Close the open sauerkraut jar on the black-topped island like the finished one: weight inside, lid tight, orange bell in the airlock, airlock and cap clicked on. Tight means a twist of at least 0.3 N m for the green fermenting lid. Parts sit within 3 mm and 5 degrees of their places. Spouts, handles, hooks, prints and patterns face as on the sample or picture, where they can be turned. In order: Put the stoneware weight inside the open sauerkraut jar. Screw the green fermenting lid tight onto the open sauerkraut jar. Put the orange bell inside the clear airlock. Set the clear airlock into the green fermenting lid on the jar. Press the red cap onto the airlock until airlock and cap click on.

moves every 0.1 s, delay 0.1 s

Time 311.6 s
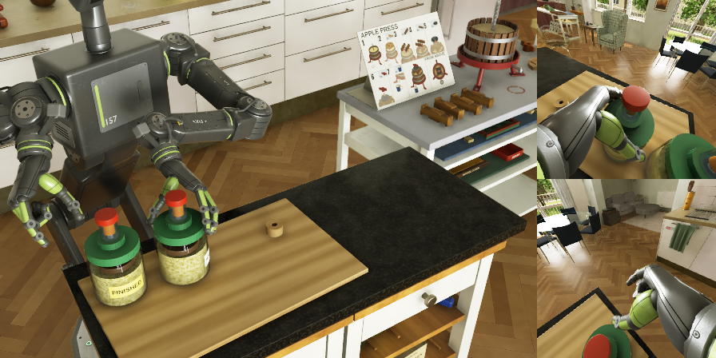C534 R403661456556577469451500413046t515505624i515588625m507543574r490540566l478539560e314637493 L450686488483571432403501525096t515515622i521392623m504393625r487391621l472396603e486673581

Lt501499500i500501500m500505500r500505501l500502501
Lm500505500r500506500l500503502
Lt500492502i499503501m500501500r500505500
Lt499483505i499507503m500502501
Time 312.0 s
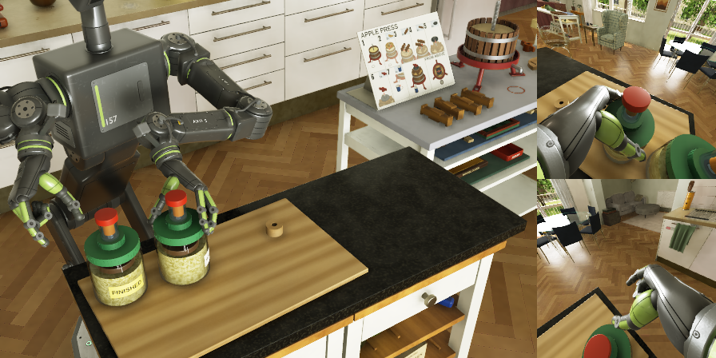C534 R403661456556577469451500413046t515505624i515588625m507543574r490540566l478539560e314637493 L451686488483571431403501525096t515516622i521394624m504397625r488397622l472399604e486672581

Lt499476505i499511503m500504501
Lt500475505i499513503m500506501r500504501
Lt499477505m500508501r500505501
Lt499479504i499514504m500509501
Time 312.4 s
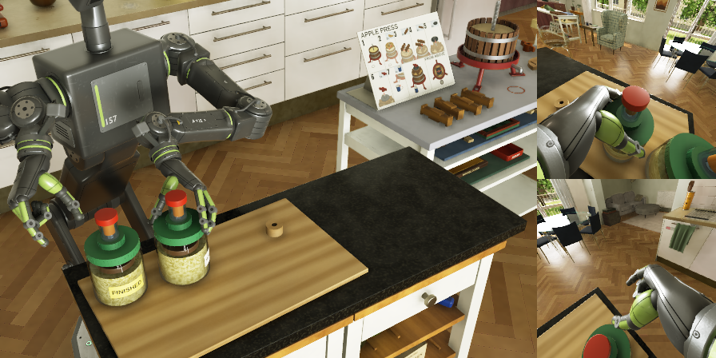C534 R403661456556577469451500413046t515505624i515588625m507543574r490540566l478539560e314637493 L450685488483571431403501526096t515511623i521394624m504395625r488399621l472401605e486672580

hold
hold
L500500502499499501500
L500500503498499501500
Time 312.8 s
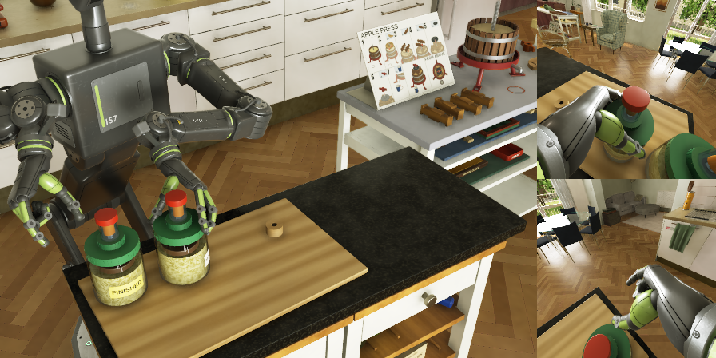C534 R403661456556577469451500413046t515505624i515588625m507543574r490540566l478539560e314637493 L450685488483571431403501526096t515513623i521395624m504396626r488400622l472401605e486672581

L501499506496500501500
R500498502 L502498510494500501500
L502497515490500501500e510508514
L502496516489500502500t497478504i499512503m501507500e511510516
